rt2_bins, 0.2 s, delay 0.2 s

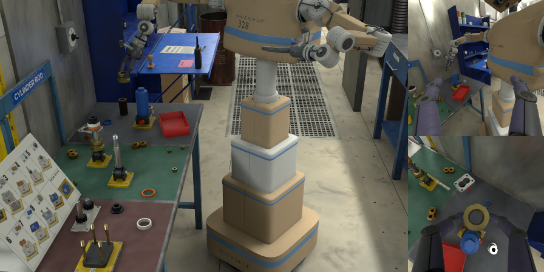R 487 -474 273, 49 -21 -84, -39 -92 1, 42, tips 0 -29 145, 0 30 146. L 281 256 485, -22 -97 -7, -97 23 -6, 126, tips 0 75 146, 0 -74 147. Base. Camera 1756 1251 1013, -64 -62 -46, -68 73 -3

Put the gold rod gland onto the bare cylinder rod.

0 128 128 128 128 128 128 200 128 128 128 128 128 128 128 128 128 128 128 128 0 128 128 128 128 128 128 157 152 146
